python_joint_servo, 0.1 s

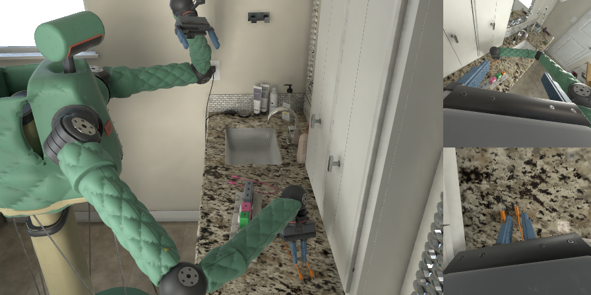R joints 50 52 -61 101 -133 106 129, 759 -422 70, 1 -42 -91, -100 -2 0, 20. L joints 77 32 -28 133 -86 82 36, 509 14 687, 23 -84 -49, -92 -36 17, 110. Torso joints 825. Base. Camera 372 -1354 1074, 12 86 -50, 99 -15 -2
right.servo_j([0.877, 0.905, -1.069, 1.762, -2.328, 1.853, 2.250])
right.gripper.move(0.020)
left.servo_j([1.342, 0.555, -0.490, 2.326, -1.496, 1.427, 0.620])
left.gripper.move(0.110)
torso.move(0.825)
base.move(0.000, 0.000, 0.000)

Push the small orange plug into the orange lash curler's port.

right.servo_j([0.862, 0.906, -1.074, 1.745, -2.340, 1.827, 2.244])
